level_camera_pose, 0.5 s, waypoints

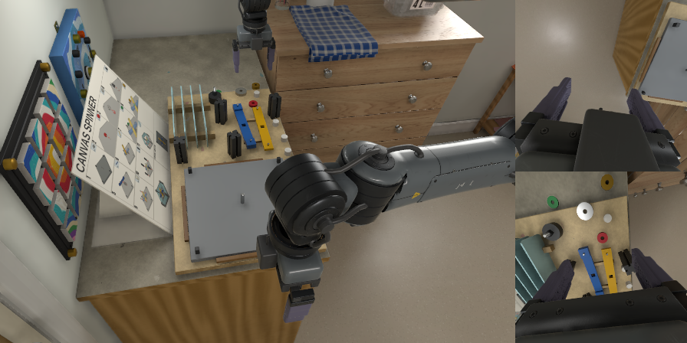R 10 603 980, 0 100 0, 98 0 19, 94. L 62 506 235, 0 100 0, -18 0 98, 94. Base. Camera 1572, 3 74 67, 100 -4 0
R503651495500600500598500519094 L515627309500600500482500598094 B500500500

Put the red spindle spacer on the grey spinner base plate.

R503668495499600500598500520055 L514630310494600494514507599069
